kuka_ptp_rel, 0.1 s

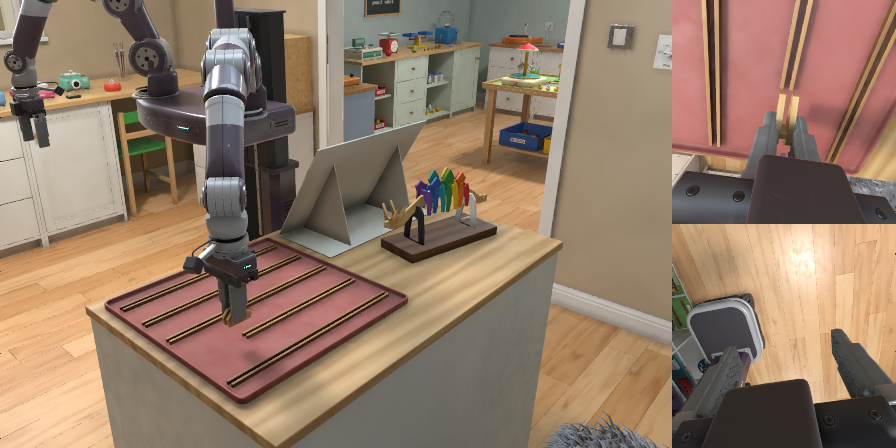R joints 43 20 32 101 0 27 -44, 325 -432 198, 0 0 -100, 0 -100 0, 94. L joints 47 68 18 50 0 44 132, 420 575 74, 0 0 -100, 1 100 0, 17. Torso joints 786. Base. Camera 1003 1358 650, -68 -62 -39, -67 74 0

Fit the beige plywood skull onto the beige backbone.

R: PTP_REL {A1 -0.12, A2 0.22, A3 -0.06, A4 -0.23, A5 -0.08, A6 0.13, A7 0.19}
L: PTP_REL {A1 -0.11, A2 0.23, A3 -0.15, A4 -0.22, A5 -0.08, A6 0.17, A7 0.16}
L: GRIP(0.2)
SET_base({forward -25.6, left -1.2, turn_left 0.25})
